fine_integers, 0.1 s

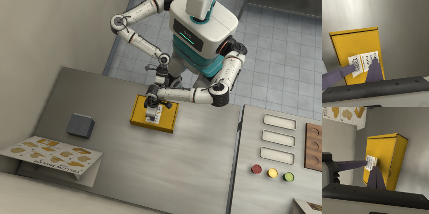R 457 88 946, 65 42 -63, -53 -34 -78, 0. L 531 136 948, 14 9 -99, 83 53 17, 0. Base. Camera 806 476 2272, -25 -25 -93, -72 70 0
45747,8769,94614,-20253,11043,-5278,8,53097,13626,94767,14700,26737,2329,0,0,0,0

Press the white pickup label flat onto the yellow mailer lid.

45724,8689,94141,-20400,11124,-5227,0,53147,13503,93166,14670,26676,2291,0,2,2,2
